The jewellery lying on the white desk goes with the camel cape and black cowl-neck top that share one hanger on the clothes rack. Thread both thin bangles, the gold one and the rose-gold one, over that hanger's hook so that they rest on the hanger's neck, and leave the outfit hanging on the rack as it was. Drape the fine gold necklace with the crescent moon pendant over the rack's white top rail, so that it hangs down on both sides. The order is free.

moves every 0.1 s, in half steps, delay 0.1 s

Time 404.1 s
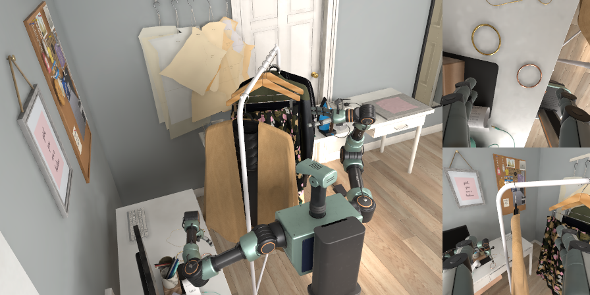C532 R585696612407514533533500594126t500425646i512574647m488574647e638761623 L431863576500600500589500545126t500575645i512426647m488426647e441808497

R504528498e492532497 L501528498e497538501
R502516497 L501514498
R502504497
L502498497
hold
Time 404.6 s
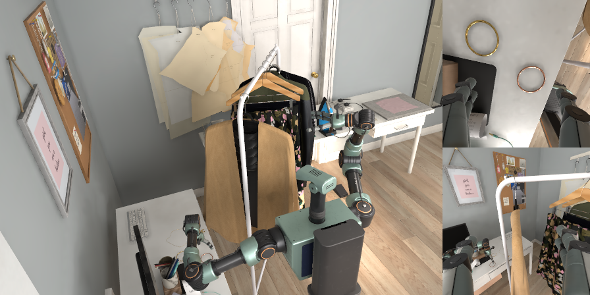C532 R585701612407514533533500594126t500425646i512574647m488574647e637767622 L431867576500600500589500545126t500575645i512426647m488426647e440815497

hold
hold
R494496501499500497500t500508500i500492500m500492500 Lt500492500i500509500m500509500
R485492504t500512500i500488500m500488500 Lt500488500i500512500m500512500
R470486508499500497500t500511500i500489500m500489500 Lt500489500i500511500m500511500
R456480514499500494500t500509499i500490499m500490499 Lt500491499i500511499m500511499
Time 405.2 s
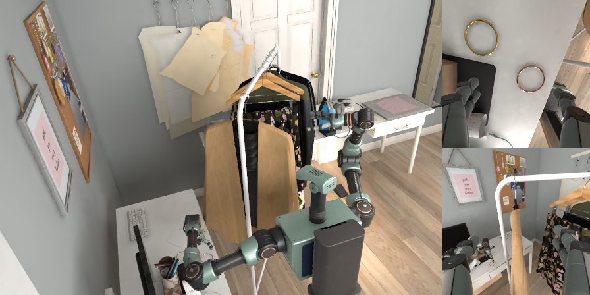C532 R582701613407515533533500594113t500434646i512564647m488564647e632765622 L431868576500600500589500545113t500566646i512436647m488436647e440815497

R440474519497500493500t500507500i500489500m500489500 L501500498t500493500i500511500m500511500
R428468523498500492500t500506500i500489500m500489500 Lt500494500i500511500m500511500
R421466526497500491500t500506500i500488500m500488500 L501504498t500494500i500512500m500512500
R420464525497500491500t500507500i500489500m500489500 L502506497t500493500i500512497m500512497
R424470525498500492500t500507500i500489500m500489500 L502508497t500493500i500512493m500512493
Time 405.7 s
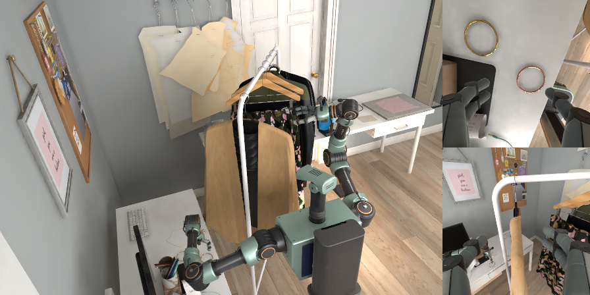C532 R566694619408522532532500595090t500443646i512551647m488551647e615758618 L431868576500600500589500545090t500557646i512450647m488450647e441815497

R427476525498500492500t500508500i500488500m500488500 L504508498t500492500i500513487m500513487
R432486524497502493500t500508500i500488500m500488500 L504510498t500491498i500512487m500512487
R435492523497502493500t500509500i500488500m500488500 L504510498t500491494i500510490m500510490
R438500523498502492500t500509500i500488500m500488500 L501512498t500491491i500510495m500510495
R443508519497500491500t500509500i500495500m500495500 L501510498t500490488i500509499m500509499
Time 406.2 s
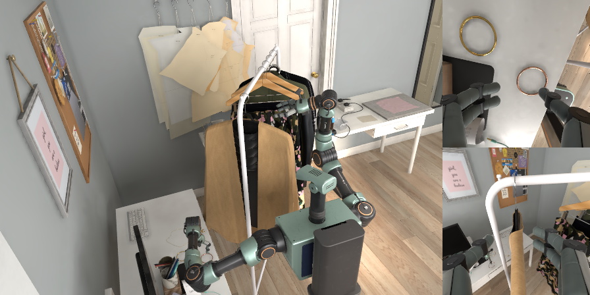C532 R546690626410531531532500595062t500455646i512534647m488534647e601750611 L431871576500600500589500545057t500544644i512470632m488470632e442818497

R447510517496500492500t500512500i500494500m500494500 L504510498502500501500t500488489i500505500m500505500
R449510518497500493500t500512500i500496500m500496500 L504510498t500490492i500505500m500505500
R458508515499502494500t500512500 L503508499t500492496i500505500m500505500
R468508512499502494500t500506498i500493498m500493498 L501506498t500494499
R475506507t500503500i500499500m500499500 L504502498t500495500
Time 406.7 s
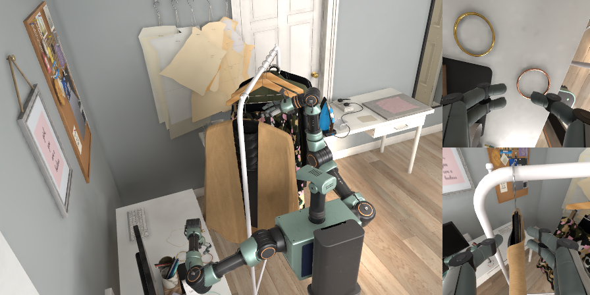C532 R532692631413539530533500595037t500471646i512525647m488525647e594748606 L431875576500600500589500545032t500529629i512479631m488479631e443820497

R487502505499500497500t500502500 L504500498t500493500
Lt500495500
R502498497t500501500 Lt500496500
Lt500500499i500502499m500502499
Lt500498500i500501500m500501500
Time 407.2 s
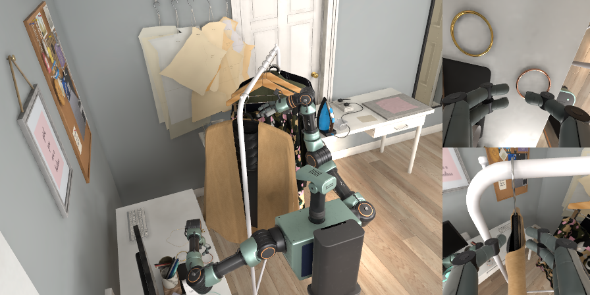C532 R527694633414541530533500595031t500475646i512523647m488523647e593746604 L431876576500600500589500545022t500521629i512482631m488482631e443821497

Li500500499m500500499
R500500500 Li500499500m500499500
R494504501
R485508504
R478510507
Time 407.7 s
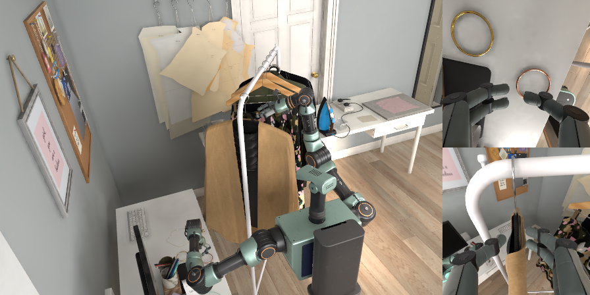C532 R525695633414541530533500595031t500475646i512523647m488523647e592747604 L431876576500600500589500545020t500519629i512482630m488482630e443821497

R474512509
R473514508
R473514508
R475512507
R481510506
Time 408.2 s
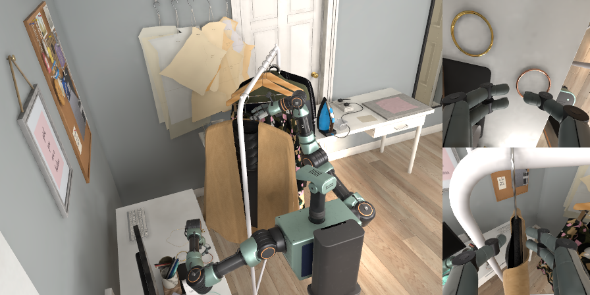C532 R518698636414541530533500595031t500475646i512523647m488523647e589749603 L431876576500600500589500545020t500519629i512482630m488482630e443821497

R485506504
R492504502
R497502501
hold
hold
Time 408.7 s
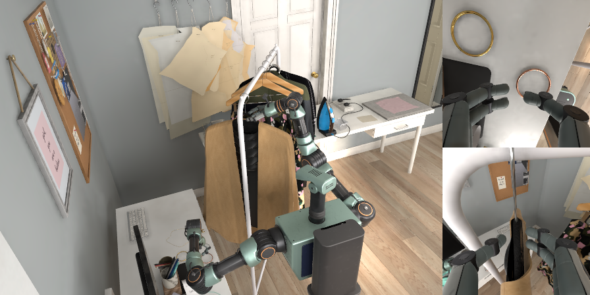C532 R514700637414541530533500594031t500475646i512523647m488523647e587750602 L431876576500600500589500545020t500519629i512482630m488482630e443821497

hold
hold
hold
R507496497
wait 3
Rt500504500i500495500m500495500
Rt500505500
Rt500505500i500494500m500494500
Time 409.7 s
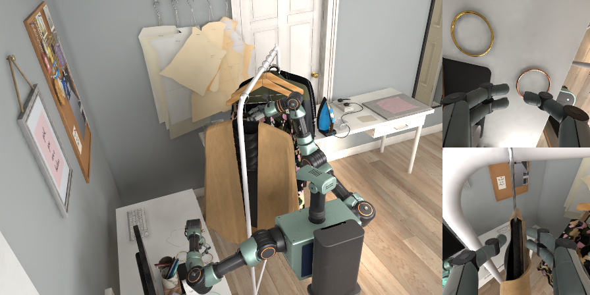C532 R515700637414541530533500594028t500476645i512522647m488522647e587750602 L431876576500600500589500545020t500519629i512482630m488482630e443821497

Rt500505500i500494500m500494500
Rt500505500i500494500m500494500
Rt500505500i500494500m500494500
Rt500505500i500494500m500494500
Rt500505500i500494500m500494500
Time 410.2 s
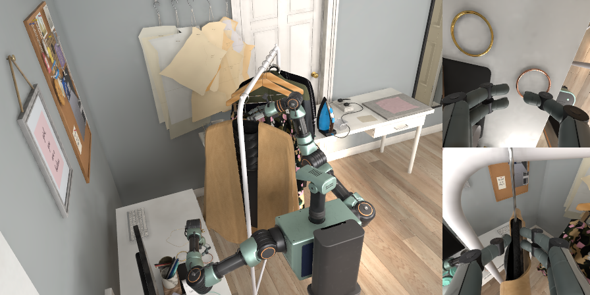C532 R515700637414541530533500594011t500485645i512513647m488512647e587750602 L431876576500600500589500545020t500519629i512482630m488482630e443821497

Rt500505500i500494500m500494500
Rt500501500i500499500m500494500
Rt500504498i500495498m500497498
Rt500514493i500487494m500491495
Rt500523488i500481491m500485492
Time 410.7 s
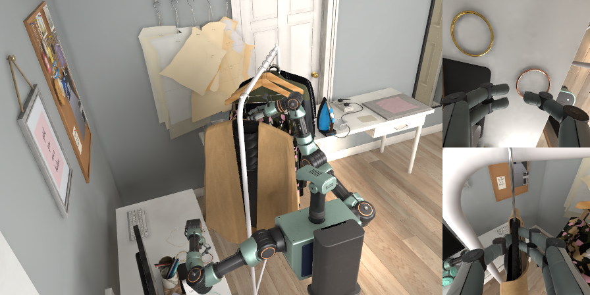C532 R515700637414541530533500594004t500487646i512510647m488507647e587750602 L431876576500600500589500545020t500519629i512482630m488482630e443821497

Rt500524487i500479490m500484492
Ri500479490
Rt500516492i500483492m500490495
Rt500514493i500484493m500492496
hold
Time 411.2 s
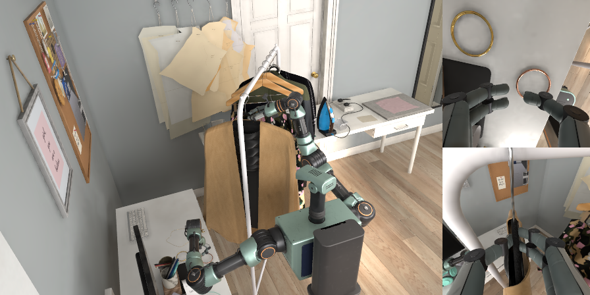C532 R515700637414541530533500594000t500491644i512509647m488504645e587750602 L431876576500600500589500545020t500519629i512482630m488482630e443821497

hold
R505496496500502500500
R505492496500504500500
R509486494500508500500
R510478492502512501500t500515492i500484492m500490495
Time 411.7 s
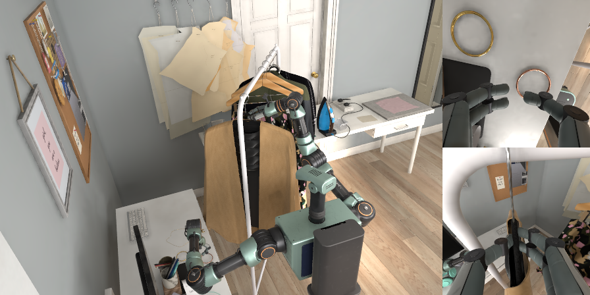C532 R515700637415542532535500594000t500491644i512509647m488505645e587750602 L431876576500600500589500545020t500519629i512482630m488482630e443821497

R512472489502510501500t500517491i500482491m500488494
R515472489502506501500t500520490i500480490m500486494
R518468491t500520489i500479489m500486493
R517468493t500520489
R517470493i500478489
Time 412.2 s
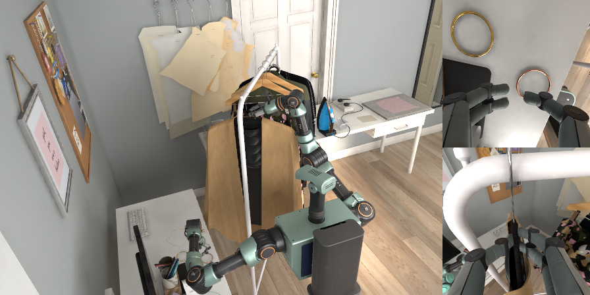C532 R517694636417541537541500591000t500492644i512509647m488504645e588745599 L431876576500600500589500545020t500519629i512482630m488482630e443821497

R516474491
R516472491
R517472490
R520470489
R518470488t500521488i500480490m500486492
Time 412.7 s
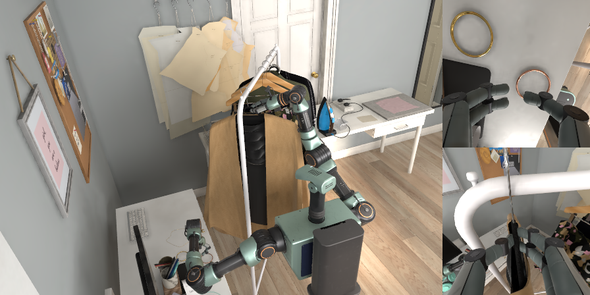C532 R519689636417542537540500591000t500492644i512508647m488504645e591739597 L431876576500600500589500545020t500519629i512482630m488482630e443821497

R518472488
R521476488
R522476489 L503496495
R521478490
hold
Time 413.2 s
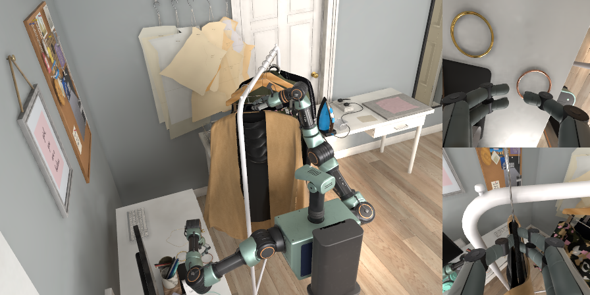C532 R521686635417542537540500591000t500492644i512509647m488503645e593735594 L431876576500600500589500545020t500519629i512482630m488482630e443820496

hold
R514488490
hold
hold
R516490491
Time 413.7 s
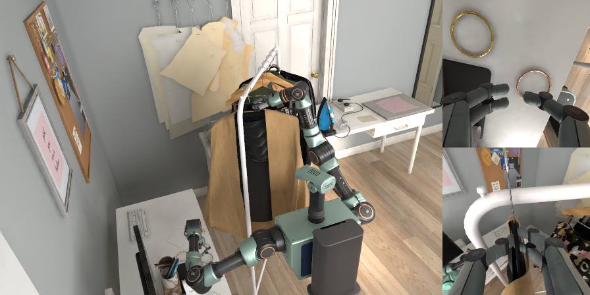C532 R521685635417542537540500591000t500492644i512509647m488503644e594734593 L431876576500600500589500545020t500519629i512482630m488482630e443820496

R522492489
R531496487
R537500485
R542504485
R545512488
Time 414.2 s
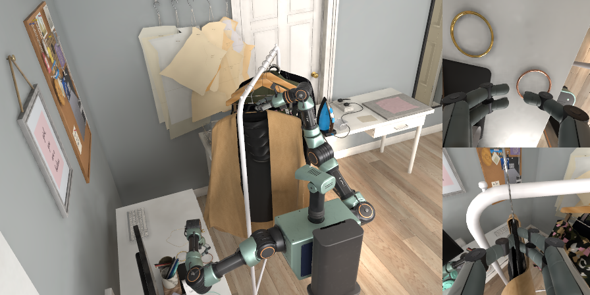C532 R525686633417541537540500591000t500493644i512509647m488503644e594737597 L431876576500600500589500545020t500519629i512482630m488482630e443820496

R545522492
R541530497
R537536503
R533542508498500499500
R531544514
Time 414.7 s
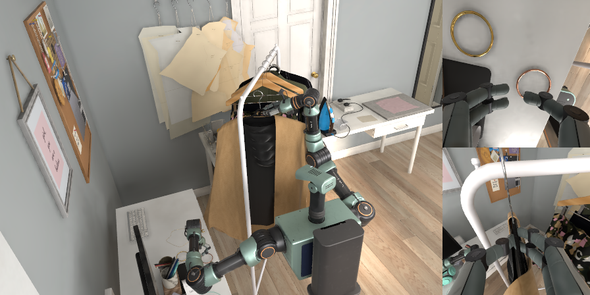C532 R534695634416540537541499591000t500493643i512509647m488503644e593748605 L431876576500600500589500545020t500519629i512482630m488482630e443820496

R529544518498498499500
R526540518
R521534515t500519489m500484492
R516522509
R512512504499498497500
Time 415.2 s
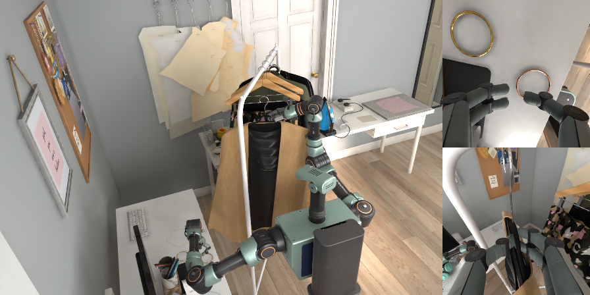C532 R539706639416540536540500592000t500493643i512509647m488505645e595760612 L431876576500600500589500545020t500519629i512482630m488482630e443821496

hold
hold
hold
hold
hold
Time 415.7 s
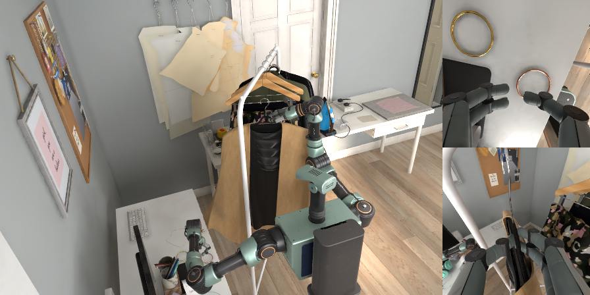C532 R540707640416541535539500592000t500493643i512508647m488504645e595762613 L431876576500600500589500545020t500519629i512482630m488482630e443820496

hold
R506494495
Rt500518490m500483491
hold
hold
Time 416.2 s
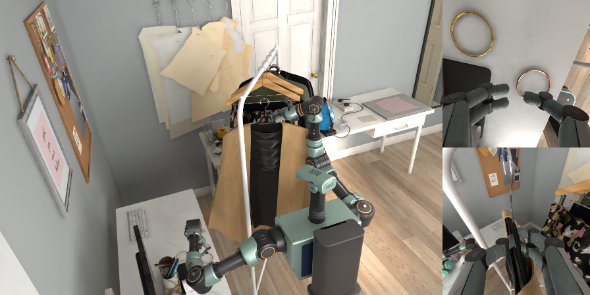C532 R540707639416541535539500592000t500493643i512509647m488504645e595762613 L431876576500600500589500545020t500519629i512482630m488482630e443821496

hold
hold
hold
hold
hold
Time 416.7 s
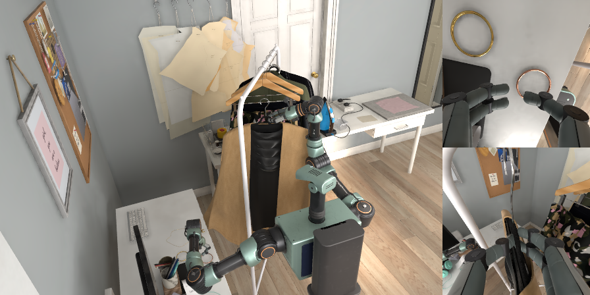C532 R540707639416541536539500592000t500493643i512509647m488504645e595762613 L431876576500600500589500545020t500519629i512482630m488482630e443821496

hold
hold
hold
hold
hold
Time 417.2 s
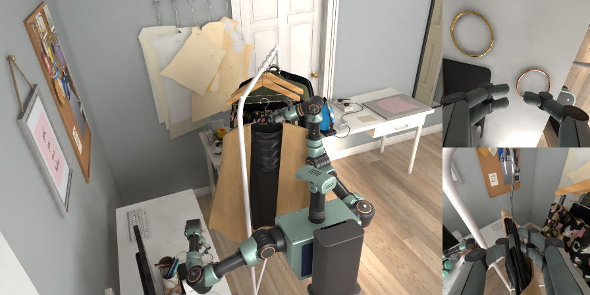C532 R540707639416541536539500592000t500493643i512509647m488504645e595762613 L431876576500600500589500545020t500519629i512482630m488482630e443821496

hold
hold
hold
hold
hold
